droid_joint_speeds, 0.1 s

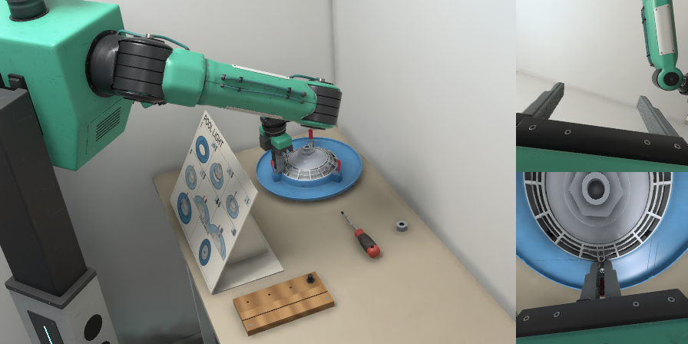R joints 55 41 -92 85 64 -65 -96, 556 -252 52, 0 0 -100, -54 -84 0, 8. L joints -13 6 -32 129 69 -23 29, 412 -59 407, 57 -78 27, 14 -23 -96, 110. Torso joints 898. Base. Camera -864 -1083 1202, 69 44 -58, 47 -88 -10

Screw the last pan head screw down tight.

[0.04, -0.04, -0.09, -0.03, -0.03, 0.02, -0.48, 1.00, 0.00, 0.00, 0.00, 0.00, 0.00, 0.00, 0.00, 0.00, 0.000, 0.000, 0.000, 0.00]
